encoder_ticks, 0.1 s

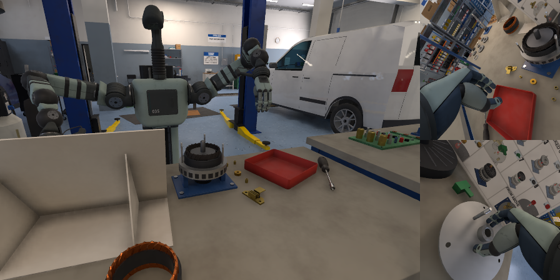R joints 152 73 22 115 45 8 -61, 478 -370 45, 1 0 -100, 100 9 1, 54, tips 13 6 105, 20 72 106, 6 74 105, -8 34 55. L joints 158 54 43 101 60 -20 -58, 504 309 241, 0 -1 -100, -97 26 -1, 21, tips 13 -23 104, 18 -57 105, 4 -56 105, -11 -56 102. Torso joints 619. Base. Camera 1184 -108 384, -90 30 -33, 31 95 1
3772,2877,2304,3357,2555,2140,1355,54,13,6,105,20,72,106,6,74,105,-8,34,55,3844,2667,2536,3197,2726,1815,1394,21,13,-23,104,18,-57,105,4,-56,105,-11,-56,102,619,0,0,2048

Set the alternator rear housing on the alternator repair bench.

3791,2873,2308,3359,2574,2128,1365,55,13,6,105,20,73,106,5,75,105,-8,34,55,3845,2668,2536,3197,2726,1815,1394,21,13,-23,104,18,-56,105,3,-56,105,-10,-56,102,619,0,0,2048
